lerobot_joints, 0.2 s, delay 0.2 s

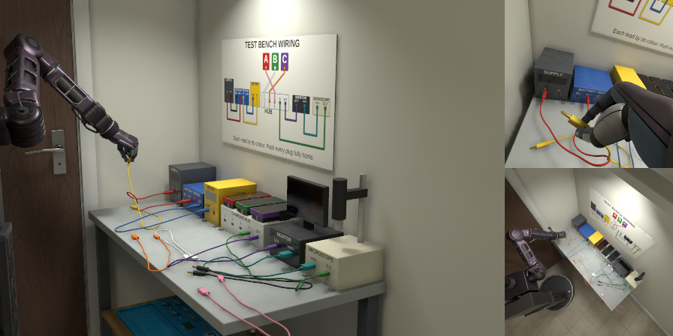R joints 130 -7 131 126 -31 -15 -62, 400 -440 193, 39 -6 -92, -15 -99 0, 1, tips 13 29 104, 13 48 106, 5 37 53, -9 36 47, -18 35 43. Torso joints 641. Base. Camera -1514 -351 523, 95 -25 -19, -26 -97 0
{"j1.pos": 130.0, "j2.pos": -7.4, "j3.pos": 131.2, "j4.pos": 125.7, "j5.pos": -31.2, "j6.pos": -15.1, "j7.pos": -62.4, "grip.pos": 1, "thumb_x.pos": 13.5, "thumb_y.pos": 29.1, "thumb_z.pos": 104.5, "index_x.pos": 13.3, "index_y.pos": 47.9, "index_z.pos": 105.9, "middle_x.pos": 5.4, "middle_y.pos": 37.5, "middle_z.pos": 53.3, "ring_x.pos": -8.9, "ring_y.pos": 36.0, "ring_z.pos": 46.8, "little_x.pos": -18.4, "little_y.pos": 34.9, "little_z.pos": 42.9, "t1.pos": 641.2, "forward.pos": 0.0, "left.pos": 0.0, "turn_left.pos": 0.0}

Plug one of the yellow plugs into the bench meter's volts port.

{"j1.pos": 136.5, "j2.pos": -10.4, "j3.pos": 134.9, "j4.pos": 122.5, "j5.pos": -25.5, "j6.pos": 6.7, "j7.pos": -54.2, "grip.pos": 0, "thumb_x.pos": 14.6, "thumb_y.pos": 38.4, "thumb_z.pos": 101.5, "index_x.pos": 15.2, "index_y.pos": 38.0, "index_z.pos": 102.1, "middle_x.pos": 5.4, "middle_y.pos": 37.5, "middle_z.pos": 53.5, "ring_x.pos": -8.9, "ring_y.pos": 36.0, "ring_z.pos": 47.8, "little_x.pos": -17.8, "little_y.pos": 34.0, "little_z.pos": 43.7, "t1.pos": 641.2, "forward.pos": 0.0, "left.pos": 0.0, "turn_left.pos": 0.0}
